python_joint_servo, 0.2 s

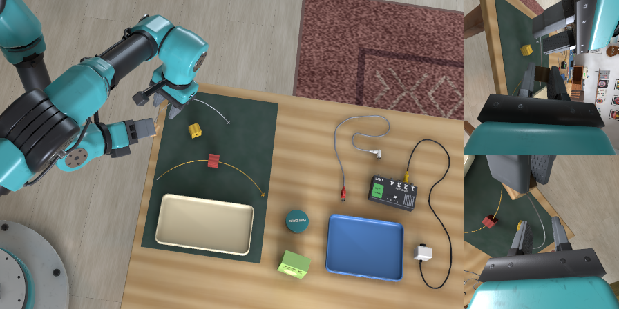R joints -26 72 58 -15 77 7, 699 66 847, -27 -9 -96, -48 88 5, 36. L joints -13 55 127 -154 72 40, 629 25 859, 91 9 -40, 40 -45 80, 24. Camera 516 -551 2142, 20 32 -93, 92 -39 6
right.servo_j([-0.455, 1.249, 1.017, -0.262, 1.337, 0.121])
right.gripper.move(0.036)
left.servo_j([-0.225, 0.960, 2.222, -2.680, 1.253, 0.707])
left.gripper.move(0.024)

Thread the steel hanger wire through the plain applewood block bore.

right.servo_j([-0.410, 1.299, 0.863, -0.077, 1.412, 0.124])
left.gripper.move(0.000)
